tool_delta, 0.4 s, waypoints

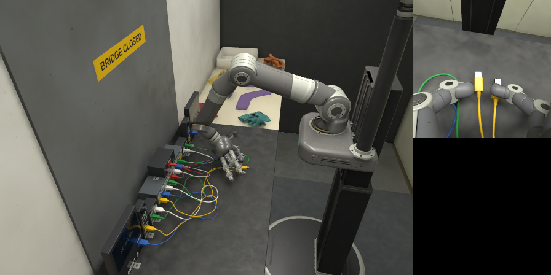R 138 1013 1197, 69 68 -25, -23 -12 -97, 25, tips 0 -25 158, 30 124 157, 0 23 160, -30 125 157. Camera 1047, -2 58 82, 100 3 0

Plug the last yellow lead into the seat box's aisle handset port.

R498499500501501499501t500500500i500500500m500501500r500500500
